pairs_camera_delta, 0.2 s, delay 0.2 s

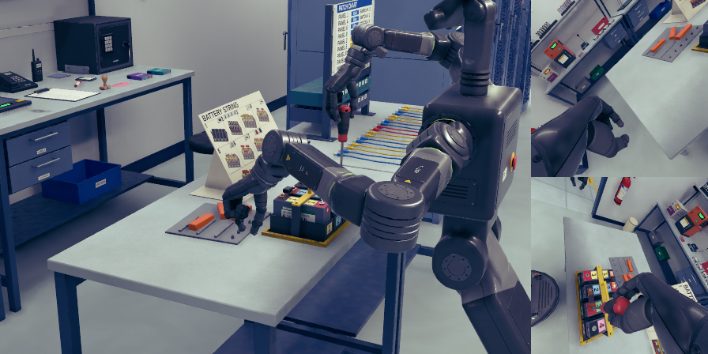R 219 -173 2044, 15 92 36, -92 27 -29, 26, tips 17 28 126, 23 71 129, 2 69 129, -10 41 66, -22 39 60. L -38 106 1563, 0 95 31, 81 18 -55, 6, tips 16 -32 124, 16 -62 126, 6 -43 74, -10 -40 66, -22 -39 59. Base. Camera 792, 0 -95 -31

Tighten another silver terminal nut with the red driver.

R: position x=-4 y=+0 z=-1 rotation rx=+0.0 ry=+1.9 rz=+0.7 grip=-15 thumb thumb_x=+0 thumb_y=+16 thumb_z=-4 index index_x=-1 index_y=-7 index_z=-1 middle middle_x=+0 middle_y=-8 middle_z=-2 ring ring_x=+0 ring_y=+0 ring_z=-1 little little_x=+0 little_y=+0 little_z=+0 | L: position x=+0 y=+0 z=+0 grip=+1 thumb thumb_x=+0 thumb_y=+0 thumb_z=+0 index index_x=+0 index_y=+0 index_z=+0 middle middle_x=+0 middle_y=+0 middle_z=+0 ring ring_x=+0 ring_y=+0 ring_z=+0 little little_x=+0 little_y=+0 little_z=-1 | base forward=+0 left=+0 turn_left=+0.0
